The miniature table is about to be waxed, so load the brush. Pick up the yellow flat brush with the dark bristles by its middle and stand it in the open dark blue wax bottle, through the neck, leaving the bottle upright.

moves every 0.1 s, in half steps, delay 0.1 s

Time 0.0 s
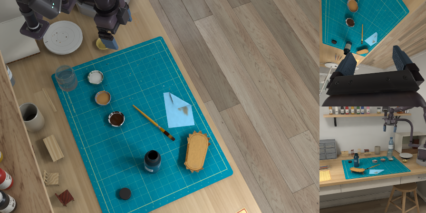C566 R481745418521598494535498594094e462682494

hold
R505512493499504498500
R512534483498512496500
R520558470495518494500
R528576457494522492488
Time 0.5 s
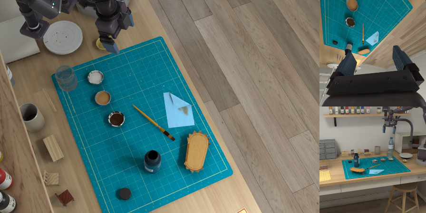C566 R483752415523597490542499591094e464684491

R531584451494524492500
R532586448495522494485
R534586447495520494500
R534586447495518494485
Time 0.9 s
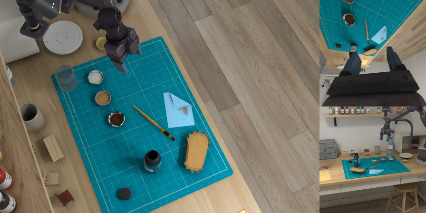C566 R489768405526595484555499584067e468689482

R531586451496514496500
R532588452496512496485
R531590455496510497500
R529592456496508497500
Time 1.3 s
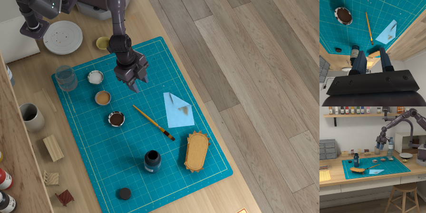C566 R496787395527594479563499577036e473701470

R524586463
R520578472497502499500
R513562482
R511546490
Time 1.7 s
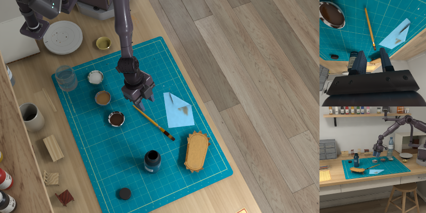C566 R501807387527593477566500575036e477718459

R504526496
R501510497
R499502498
hold
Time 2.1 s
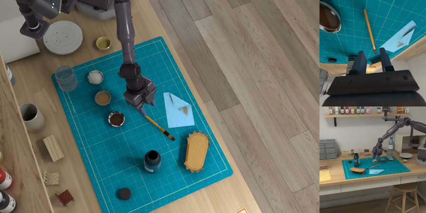C566 R502810386527593476566500575036e478720458

hold
R503510496
R507526492
R512544487
R515558486500502500500
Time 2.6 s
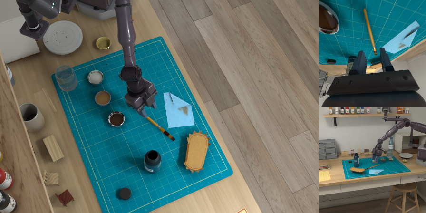C566 R503814385527593476566500575036e478723457

R517558485
R514546488
R510532493
R506520495
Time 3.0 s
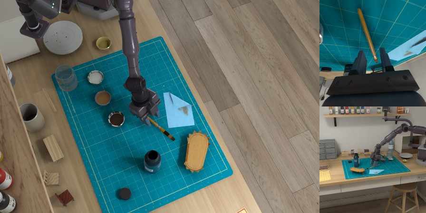C566 R506825382527593476566500575036e480735454

R503512496
R501506497
hold
hold
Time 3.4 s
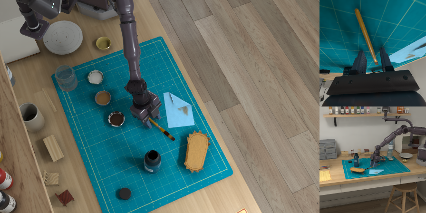C566 R506827382527593476566500575036e481738453

R500500500500500500464
hold
hold
hold
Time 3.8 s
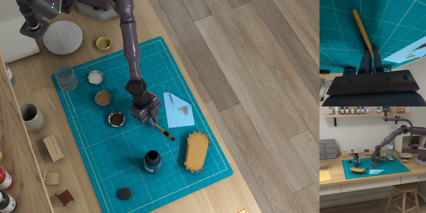C566 R506827382527593476566500575008e481738453

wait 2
R500478500497494504500
R499456498496488511500
R498442496491482518500
R496440493489478523500
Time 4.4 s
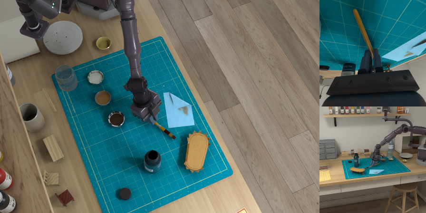C566 R506821381523594475562505579008e483733455

R498440492488474526500e516468519
R497444490488472526500
R496446488488474526500
R498448487488474526500
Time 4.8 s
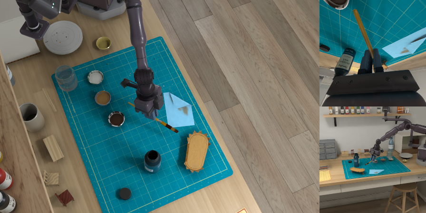C566 R506810380512595471545521587008e485727458

R497450486488474526500
R496450484488474526500
R498450483488474526500
R499452480488474526500
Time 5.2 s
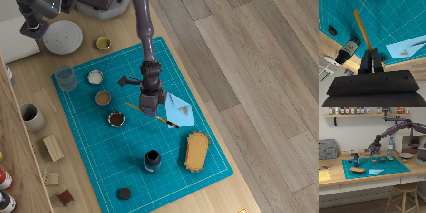C566 R505799377500593464522535591008e489724462

R499454480488474526500
R498456479487474527500
R498458479488474526500
R500458478488474526500
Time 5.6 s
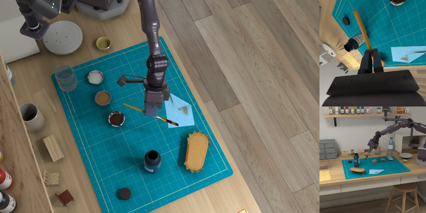C566 R505788372489588454493546589008e492722464

R500460478488474524500
R499460476488474524500
R498464474488474526500
R500466473487474527500
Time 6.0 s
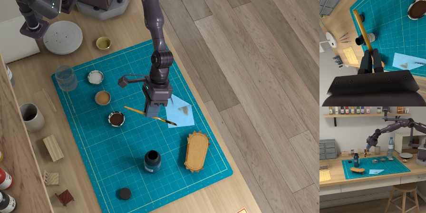C566 R504779367483581443467549580008e493722465

R500466473487474527500
R501468475488474526500
R503470474488474526500
R502472472488474526500
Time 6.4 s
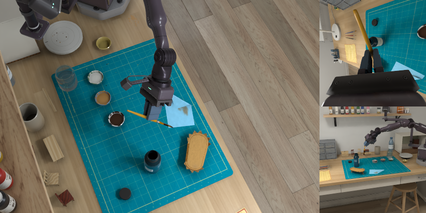C566 R504773362480572434445548569008e494723465

R502474472488474524500
R500478473488474524500
R502480472488472526500
R502480472488474526500
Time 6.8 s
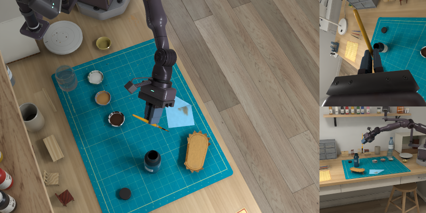C566 R505767356481562424425540552008e493724464

R502482472488474526500
R503486474488474526500
R503488474488474524500
R503490474488474524500
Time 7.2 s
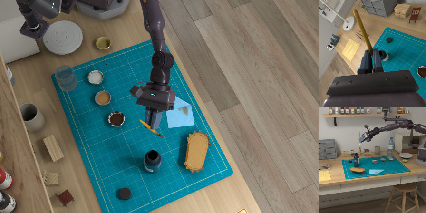C566 R505763350486552416409527532008e492726463

R503492474488474526500
R503496476488474526500
R504498480488476522500
R503500483491482518500
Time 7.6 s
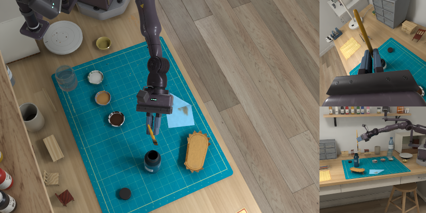C566 R506762344495542409401509509008e490729460

R503500487494486514500
R503500492496490509500
hold
hold
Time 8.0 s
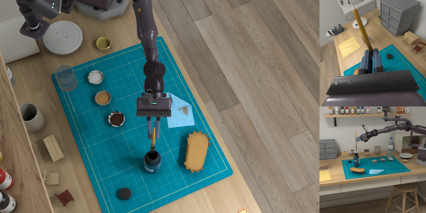C566 R506762342500537407400500500008e489731459

hold
R500516500
R500532500
R500548500
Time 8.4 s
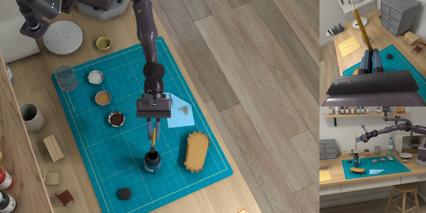C566 R506764342500537407400500500008e489731459

R500556500
R500566500
R500568500
R500564500
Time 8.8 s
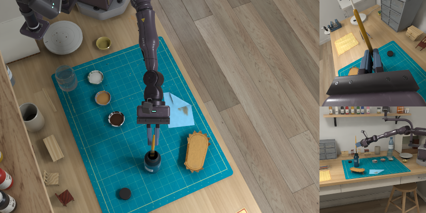C566 R506777342500537407400500500008e492739458

R502558499
R500548500
R500536500
R501522502
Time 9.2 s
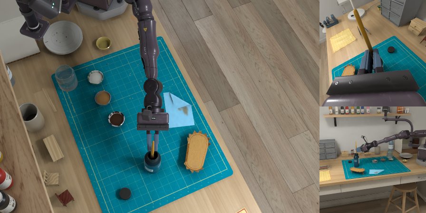C566 R507789342500537407400500500008e493750457

R500512500
hold
hold
hold
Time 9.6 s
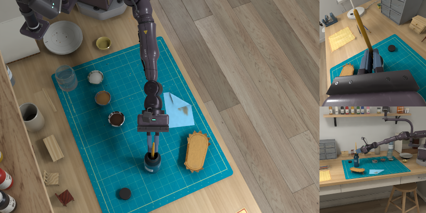C566 R507791342500537407400500500008e492751457

R500500500500500500524
hold
hold
hold
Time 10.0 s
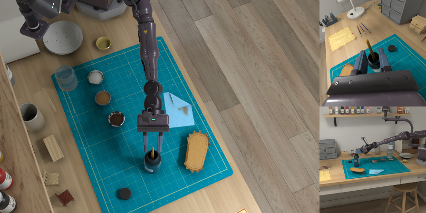C566 R507791342500537407400500500032e492751457

R499498503500500500540
R500494513500500500540
R501488529500500500540
R500478549500500500522
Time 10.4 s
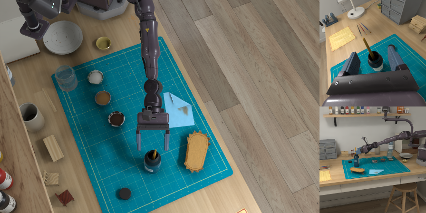C566 R507790344500537407400500500072e494750459

R499468565
R499460570
R498460568
R498466555
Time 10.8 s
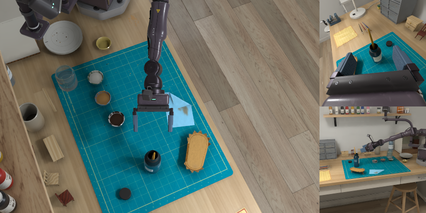C566 R506783357500537407400500500094e508739471

R500474536
R500486518
hold
hold
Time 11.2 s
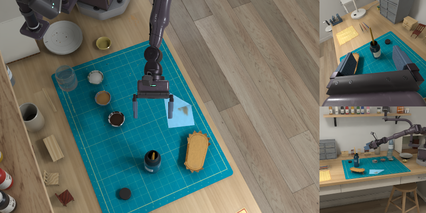C566 R506778364500537407400500500094e512732479

hold
hold
hold
hold
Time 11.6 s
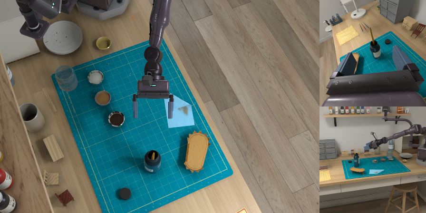C566 R506778364500537407400500500094e512732479

hold
hold
hold
hold
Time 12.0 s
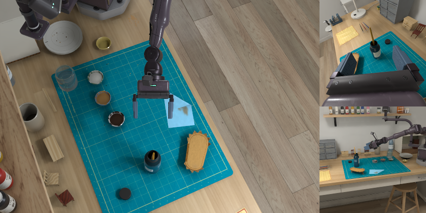C566 R506778364500537407400500500094e512732479

hold
hold
hold
hold
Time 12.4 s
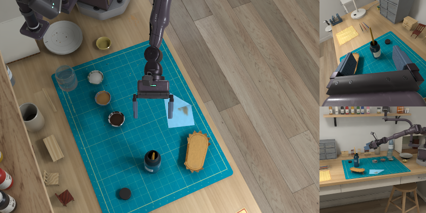C566 R506778364500537407400500500094e512732479

hold
hold
hold
hold
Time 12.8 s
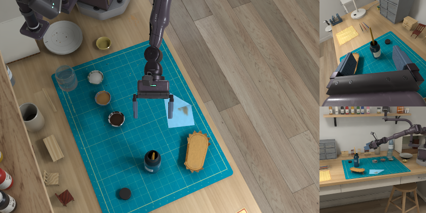C566 R506778364500537407400500500094e512732479

done
